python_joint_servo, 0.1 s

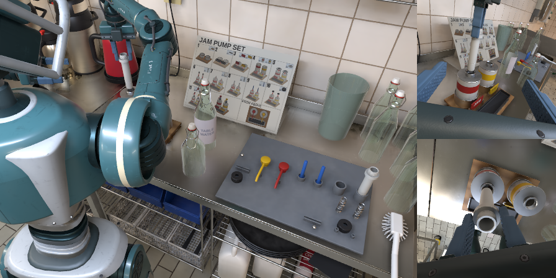R joints 105 1 -99 44 -73 95 35, 582 -26 288, 0 1 -100, 14 -99 -1, 36. L joints 67 66 -76 98 -12 45 -94, 498 168 273, 24 -97 -10, -97 -24 -1, 110. Torso joints 508. Base. Camera -400 -401 819, 73 6 -68, 7 -100 0
right.servo_j([1.839, 0.022, -1.719, 0.775, -1.275, 1.659, 0.604])
right.gripper.move(0.036)
left.servo_j([1.163, 1.154, -1.330, 1.703, -0.207, 0.787, -1.642])
left.gripper.move(0.110)
torso.move(0.508)
base.move(0.000, 0.000, 0.000)

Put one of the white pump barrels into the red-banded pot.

right.servo_j([1.837, 0.028, -1.721, 0.789, -1.278, 1.650, 0.614])
right.gripper.move(0.000)
